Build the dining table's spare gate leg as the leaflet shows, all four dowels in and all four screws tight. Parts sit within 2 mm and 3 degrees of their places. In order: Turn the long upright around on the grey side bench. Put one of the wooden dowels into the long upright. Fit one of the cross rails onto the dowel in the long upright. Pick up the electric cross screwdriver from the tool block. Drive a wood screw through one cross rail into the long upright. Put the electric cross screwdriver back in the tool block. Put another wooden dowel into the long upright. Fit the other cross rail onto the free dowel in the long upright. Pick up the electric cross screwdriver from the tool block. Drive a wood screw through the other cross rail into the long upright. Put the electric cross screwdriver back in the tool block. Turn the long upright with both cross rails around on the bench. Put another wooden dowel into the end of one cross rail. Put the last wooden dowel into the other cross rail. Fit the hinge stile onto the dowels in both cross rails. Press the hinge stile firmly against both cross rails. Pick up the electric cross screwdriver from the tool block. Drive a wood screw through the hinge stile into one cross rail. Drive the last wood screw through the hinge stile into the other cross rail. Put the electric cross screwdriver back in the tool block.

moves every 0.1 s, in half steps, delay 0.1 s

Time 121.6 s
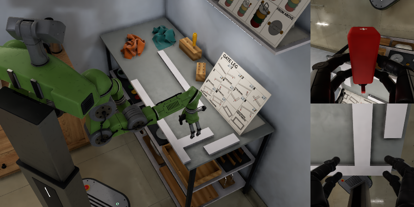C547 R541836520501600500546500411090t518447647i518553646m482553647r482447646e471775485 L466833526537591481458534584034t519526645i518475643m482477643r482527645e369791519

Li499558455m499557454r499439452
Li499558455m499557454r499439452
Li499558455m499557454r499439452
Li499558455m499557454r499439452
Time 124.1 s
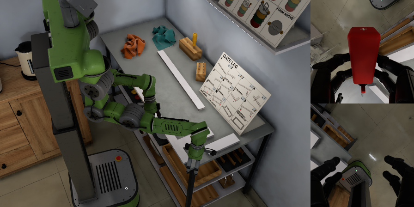C547 R542832460500600500468500405090t518447647i518553646m482553647r482447646e469774486 L494833519512591460531535588034t519526645i518476643m482477643r482527645e420791583

Li499558455m499557453r499439452 B524517451
Li498558455m499557453r499439452 B520515459
Li498558455m499557453r498439452 B515511469
Li498558455m499557453r498439452 B510507479
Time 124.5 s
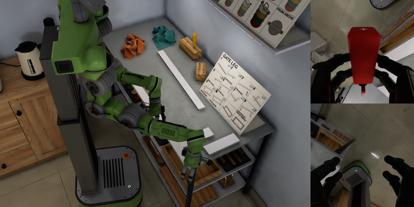C547 R537832451500600500455500411090t518447647i518553646m482553647r482447646e468774486 L498833516507591459543535583034t519526645i518476643m482477643r482527645e435791590

Li498558455m499557453r498439452 B505503490
Li498558455m499557453r498439453
Li498558455m499557453r498439453
Li498558455m499557453r498439453
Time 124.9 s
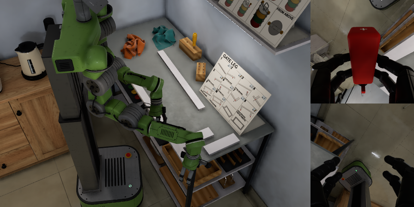C547 R536832449500600500453500412090t518447647i518553646m482553647r482447646e468774486 L499833514506591459545534582034t519526645i518476643m482477643r482527645e439791591

Li498558455m499557453r498439453
Li498558455m499557453r498439453
Li498558455m498557453r498439453
Li498558455m498557453r498439453
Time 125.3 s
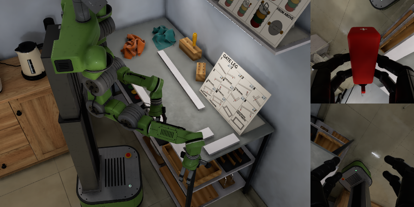C547 R536832449500600500453500412090t518447647i518553646m482553647r482447646e468774486 L499833515505591459545534582034t519526645i518476643m482477643r482527645e439791591

Li498558455m498557453r498439453
Li498558455m498557453r498439453
Li498558455m498557453r498439453
R501498510500496497500 L505496506499496501500i498558455m498557453r498439453
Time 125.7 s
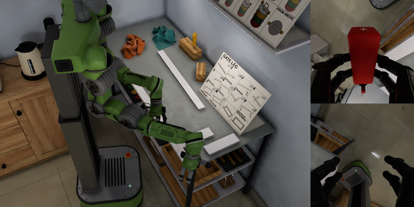C547 R536832449500600500453500412090t518447647i518553646m482553647r482447646e468774486 L499833514506591459545534582034t519526645i518476643m482477643r482527645e439791591

R510496529500484494500 L526494516494486503500i498558455m498557453r498439453
R521494554502472490500 L553490527491474505500i498558455m498557453r498439453
R531492577502458485500 L577488538488462508500i498558455m498557453r498439453
R535492593501450480500 L592486546484454509500i498558455m498557453r498439453
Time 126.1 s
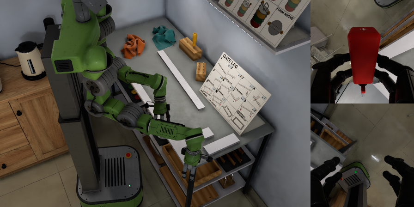C547 R541831459507600501470503405090t518447647i518553646m482553647r482447646e466776490 L509832519509589455529541587034t519526645i518476643m482477643r482527645e442791591

R538492602502446479500 L599484550483450511500i498558455m498557453r498439453
R535492607502444479500 L599484553483448511500i498558455m498557453r498439453
R533490609502442476500 L594484560484448509500i498558455m498557453r498439453
R529492607502444476500 L585484571483448508500i498558455m498557453r498439453
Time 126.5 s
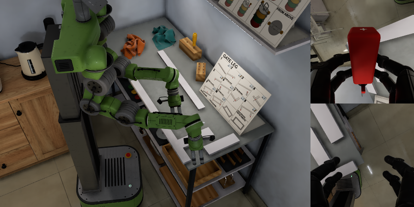C547 R548830478519598506506505400090t518447647i518553646m482553647r482447646e463778495 L528829528518585450498551586034t519526645i518476643m482477643r482527645e447790592

R523492604502446476500 L575482586480450508500i498558455m498557453r498439453
R518492595502450479500 L565486596480450508500i498558455m498557453r498439453
R513494578501460483500 L560486603481452506500i498558455m498557453r498439453
R509494557502472487500 L557486605481452506500i498558455m498557453r498439453
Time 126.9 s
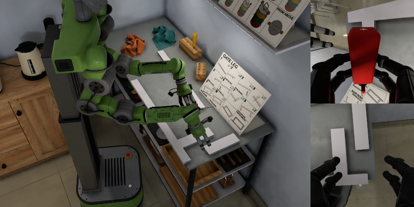C547 R554829500531594517546501411090t518447647i518553646m482553647r482447646e459782501 L546826549533578447462562569034t519526645i518476643m482477643r482527645e450789597

R505496528502484493500 L554484605480452508500i498558455m498557453r498439453
L550484606480452508500i498558455m498557453r498439453
L542484609480454505500i498558455m498557453r498439453
R497498500 L533486612479454504500i498558455m498557453r498439453
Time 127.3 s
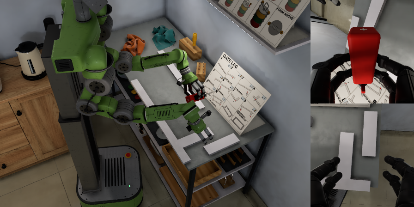C547 R555828504532593519552500415090t518447647i518553646m482553647r482447646e459783501 L557824571546573449440568542034t519526645i518476643m482477643r482527645e451789603

L526486616479454504500i498558455m498557453r498439453
L520486618479456504500i498558455m498557453r498439453
L517486618477456502500i498558455m498557453r498439453
L516486617476456503500i498558455m498557453r498439453
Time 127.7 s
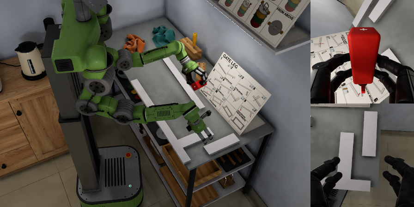C547 R555828504532593520552500414090t518447647i518553646m482553647r482447646e459783501 L563821596560566455430570509034t519526645i518476643m482477643r482527645e450789608

L512486615476456503500i498558455m498557453r498439453
L507484616476454501500i498558455m498557453r498439453
L499484616475454499500t499454472i498558455m498557453r498439453
L492484617475454496500i498558455m498557453r498439453
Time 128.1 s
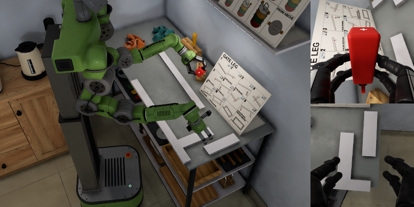C547 R555828504532593520552500414090t518447647i518553646m482553647r482447646e459783501 L565818621572559465432568473034t519526645i518476643m482477643r482527645e449789612

L489484617475454496500i498558455m498557452r498439453
L487484618472454496500i498558455m498557452r498439453
L485482616472454496500i498558455m498557452r498439453
L481482614472454493500i498558455m498557452r498439453
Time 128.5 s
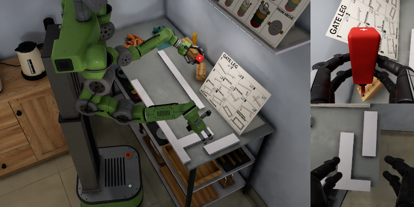C547 R554828504532593520552500414090t518447647i518553646m482553647r482447646e459783501 L563815643582552477445561443034t519526645i518476643m482477643r482527645e447789615

L475480611472454491500i498558455m498557452r498439453
L469480611472454488500i498558455m498557452r498439453
L467478608472454488500i498558455m498557452r498439453
L462478606472454488500i498558455m498557452r498439453
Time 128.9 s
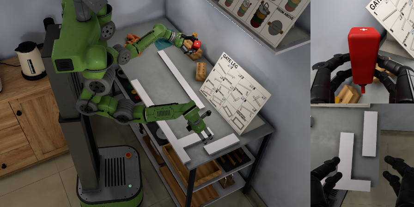C547 R555828504532593519552500414090t518447647i518553646m482553647r482447646e459783501 L557811671591542498476547415034t519526645i518476643m482477643r482527645e444790619

L461480605471454486500i498558455m498557452r498439453
L457482600472454485500i498558455m498557452r498439453
L454484595472454482500i498558455m498557452r498439453
L449488592472456479500i498558455m498557452r498439453
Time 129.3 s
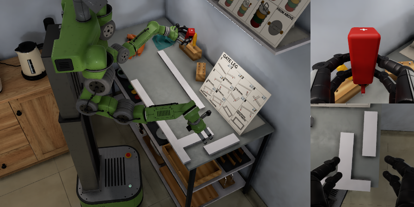C547 R555828504532593519552500414090t518447647i518553646m482553647r482447646e459783501 L549808693592534520510528405034t519526645i518476643m482477643r482527645e442790621

L446490589474456478500i498558455m498557452r498439453
L452490586477458478500i498558455m498557452r498439453
L470494580479462481500i498558455m498557452r498439453
L495496573484470485500i498558455m498557452r498439453
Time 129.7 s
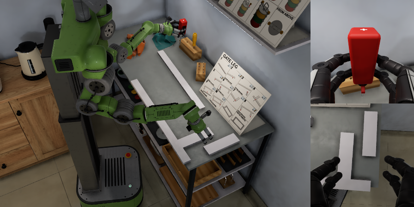C547 R554828504532593519552500414090t518447647i518553646m482553647r482447646e459783501 L539806712588526541540507409034t519526645i518476643m482476643r482527645e440790623

R499500499 L530500562489480491500t500454472i498558455m498557452r498439454
L553504551496490496500i498558455m498557452r498439454
L561510539i498558455m498557452r498439454
L553514527i498558455m498557452r498439453
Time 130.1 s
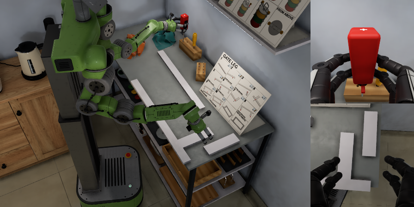C547 R555828505532593519552500414090t518447647i518553646m482553647r482447646e459783501 L547807724585524547549500413034t519526645i518476643m482477643r482527645e446788631

L540512517i498558455m498557452r498439453
L527506508i498558455m498557452r498439453
L513500499i498558455m498557452r498439454
Li498558455m498557452r498439454
